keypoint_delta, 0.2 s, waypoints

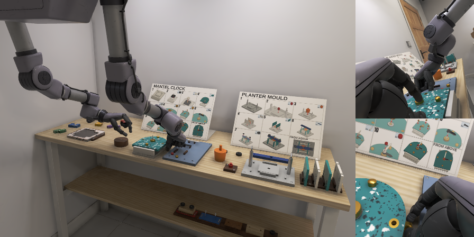R -29 495 1151, -30 93 22, 54 -2 84, 1, tips 15 35 124, 21 57 125, 5 44 68, -11 41 61, -27 39 55. L -233 416 1154, 60 76 -25, -80 59 -12, 6, tips 15 -32 124, 22 -61 125, 5 -44 74, -11 -40 66, -27 -38 59. Base. Camera 511, 1 28 96, 100 -2 0

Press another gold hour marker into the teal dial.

R500500506505502500500502492t501504499i500497499m500500499r500500500l500500500 L500500500503497500496503499t500500500i500500500m500500500r500500500l500500499 B500500500
